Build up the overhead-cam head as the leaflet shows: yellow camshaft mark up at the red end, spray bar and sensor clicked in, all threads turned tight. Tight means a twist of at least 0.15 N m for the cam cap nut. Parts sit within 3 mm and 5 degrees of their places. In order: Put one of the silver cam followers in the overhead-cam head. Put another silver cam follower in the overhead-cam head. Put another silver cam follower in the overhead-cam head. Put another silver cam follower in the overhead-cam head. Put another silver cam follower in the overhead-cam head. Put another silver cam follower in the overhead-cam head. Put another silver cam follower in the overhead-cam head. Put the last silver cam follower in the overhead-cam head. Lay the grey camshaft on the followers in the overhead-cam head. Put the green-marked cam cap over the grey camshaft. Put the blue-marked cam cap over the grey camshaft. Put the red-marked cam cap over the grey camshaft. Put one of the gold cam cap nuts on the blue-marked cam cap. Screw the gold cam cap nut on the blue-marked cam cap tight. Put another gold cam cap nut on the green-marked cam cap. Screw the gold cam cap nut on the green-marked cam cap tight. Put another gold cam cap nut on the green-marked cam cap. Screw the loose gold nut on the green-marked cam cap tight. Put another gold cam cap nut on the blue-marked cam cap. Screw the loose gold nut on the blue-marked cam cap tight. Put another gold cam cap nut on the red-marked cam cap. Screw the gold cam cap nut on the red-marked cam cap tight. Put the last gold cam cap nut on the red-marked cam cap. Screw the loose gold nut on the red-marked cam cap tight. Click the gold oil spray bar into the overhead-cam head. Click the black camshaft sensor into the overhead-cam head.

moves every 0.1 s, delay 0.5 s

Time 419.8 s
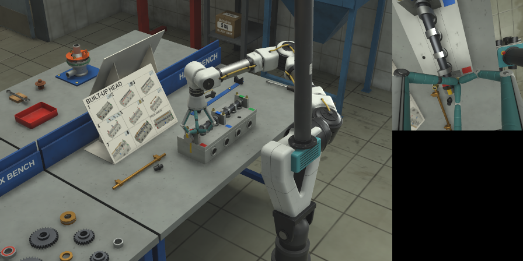C533 R497817728501600500502500400004t500494664i508505667m492505667e586736747

R500499499500569500500
R500499499500569500500e501490497
R500499499500569500500
R500499499500570500500e499489496
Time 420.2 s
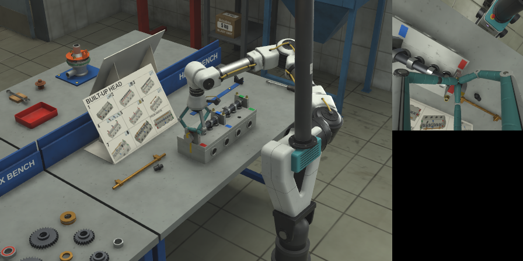C533 R497817728500600499432500427004t500494664i508505667m492505666e586734746

R500499499500570500500t500515492i474486478m527487477
R500499499500570500500e499487495
R500499499500561500500
R500499499500546500500
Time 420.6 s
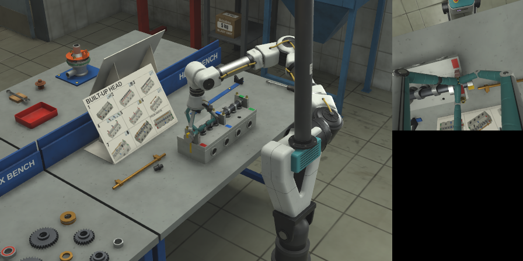C533 R497817728500600499400500495004t500494664i508505667m492505667e586730745

R500499499500533500500
R500499499500525500500t500513495i475487480m526488479
R500499499500522500500t500508498i479490485m522491484
R500499499500521500500i480490485
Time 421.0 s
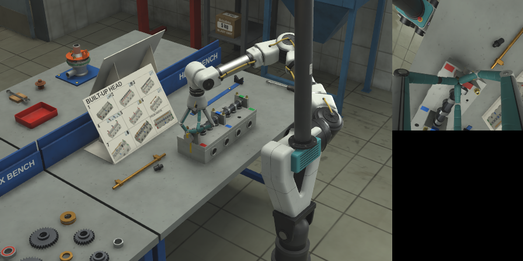C533 R497817728500600500426500567004t500494664i508505667m492505666e586726744

R500499499500520500500t500510497i477489482m524490481e499496498
R500500499501520500500t500512494i475487479m526488478
R500500499501520500500t500514493i473486477m528487476
R500500499500520500500
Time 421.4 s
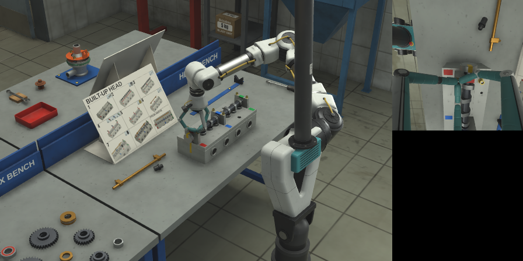C533 R496817728500600500462500593004t500494664i508505667m492505667e585724743

R500500499500520500500
R500500499500520500500
R500500499500521500500
R500500499500521500500e499496498
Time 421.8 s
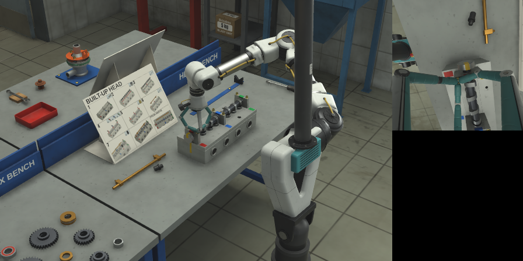C533 R496817728500600499482500598004t500494665i508505667m492505667e585723742

R500500499500518500500
R500500499501514500500
R500500499500510500500t500513494i472486476m528487476
R500500499500508500500
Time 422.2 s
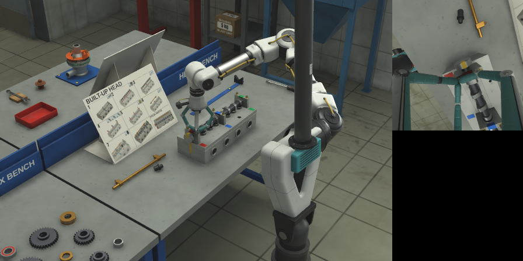C533 R496817728500600500507500600004t500494665i508505667m492505666e585722742

R500500499500508500500
R500500499500508500500
R500500499501507500500
R500500499500507500500
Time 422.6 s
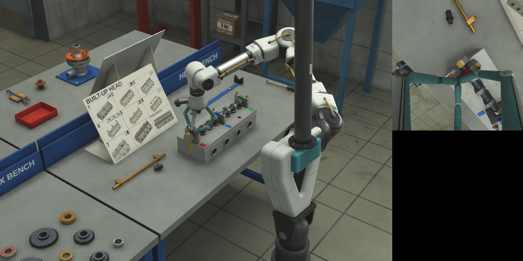C533 R496817728499600500527500596004t500494665i508505667m492505666e585720741

R500500499500507499500
R500500499500507499500
R500499499500498500500t500512495i471487475m528486475
hold
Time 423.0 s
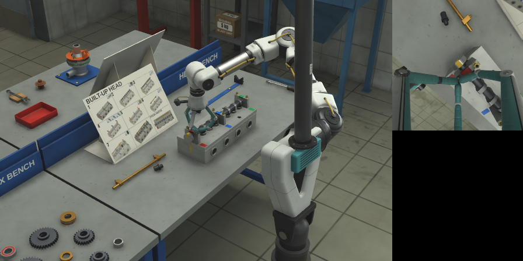C533 R496817728499600500536500593004t500494665i508505667m492506666e585720741

hold
hold
hold
Rt500506498i484493489m516492489
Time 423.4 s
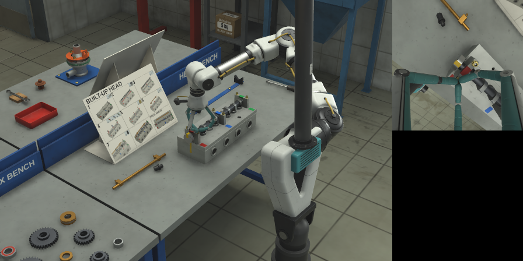C533 R496817728499600500542500591004t500494665i509505667m493506666e584719741

Rt500499500i499500500m501500500
Ri501500500m499500500
Rt500498500i501501500m499501500
Rt500497500i502501500m498501500
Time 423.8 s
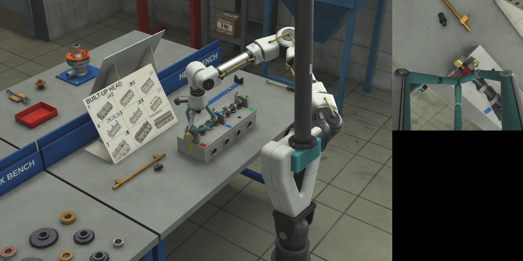C533 R496817728499600500539501592004t500494665i508505667m492506666e585720741

Rt500496500i502502500m497502500
Rt500493501i504503500m495502500
Rt500494502
Rm498501501
Rm499500501
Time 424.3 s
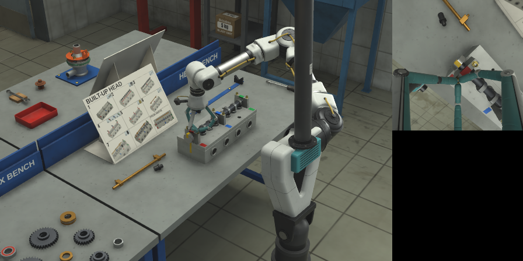C533 R496817728499600500539501592005t500493665i509505667m492505667e585720741

R500496498t500500501
R500490498
R500482498
R500475499
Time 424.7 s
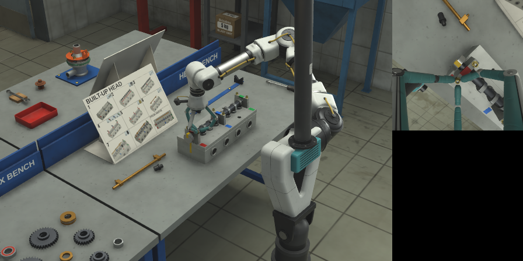C533 R496817728499600500539501592015t500487665i512507667m488508667e585720741

R500471499
R500470499
R500476498e503491496
R500484498
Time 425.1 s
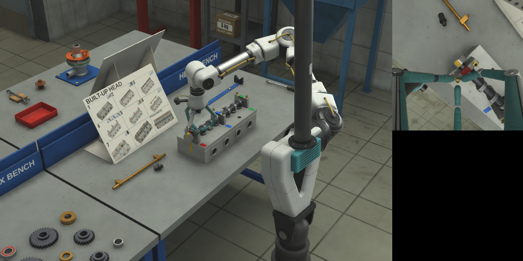C533 R496816728499600500539501592019t500484668i514508667m486508668e585719741

hold
hold
hold
Rt500499501i501500501
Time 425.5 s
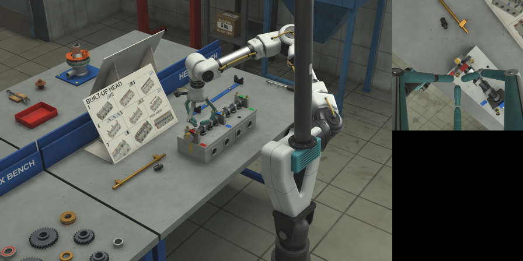C533 R496807728499600500539501592019t500484668i514508667m486508668e587717740

Rt500490510i508504510m492504510
Rt500465527i529516527m472516527
Rt500439530i553530531m447531531
Rt500440519i558533519m442534519
hold
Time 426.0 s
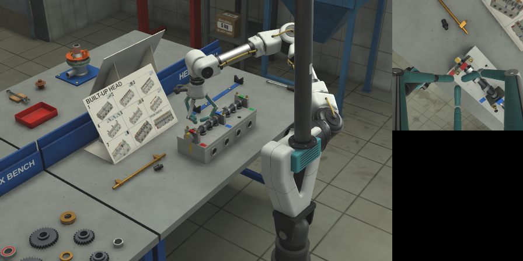C533 R496805728499600500539501592019t500484668i514508667m486508668e587715739

Rt500481498i516510498m484510498
Rt500492499m496502499
hold
Rt500499500 B501499500
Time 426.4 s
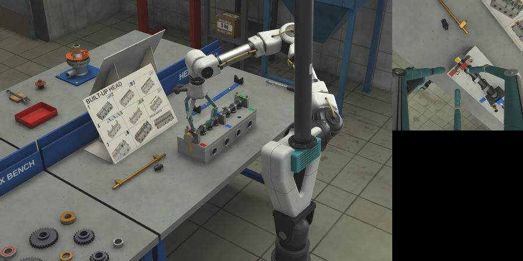C533 R496805728499600500539501592091t500446696i545525695m456525695e587715739

B508495500
B521487500
B533480500
R501502504500500500500 B538477500
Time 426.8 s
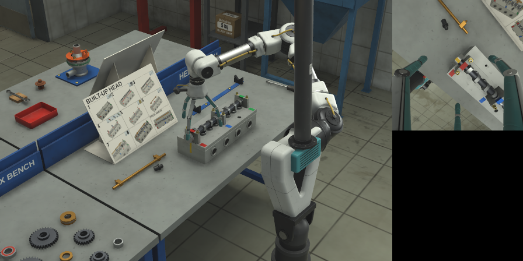C533 R496805728499600500539501592175t500405699i583548700m417548700e587715739

B534479499
B523486499
hold
hold
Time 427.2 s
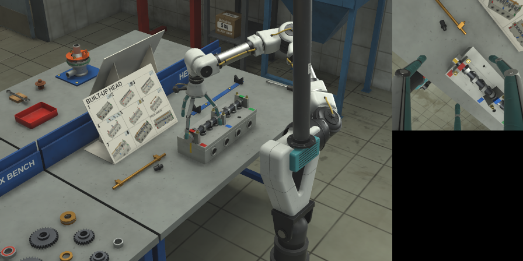C533 R496804730499600500539500592175t500404699i583548699m416548699e586715743

hold
hold
hold
hold
